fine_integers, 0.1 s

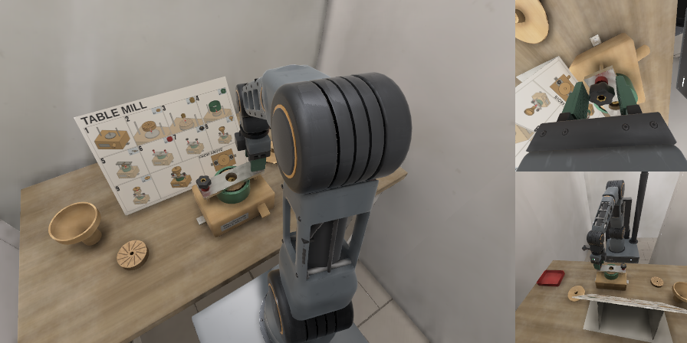R 412 -102 166, 1 0 -100, -97 24 -1, 45. Base. Camera 7 127 662, 56 -33 -76, -51 -86 0
41242,-10225,16566,-19291,24751,-70,4542,0,0,0

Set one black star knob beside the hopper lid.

41268,-10198,16588,-12610,28749,-82,4542,-2,0,1
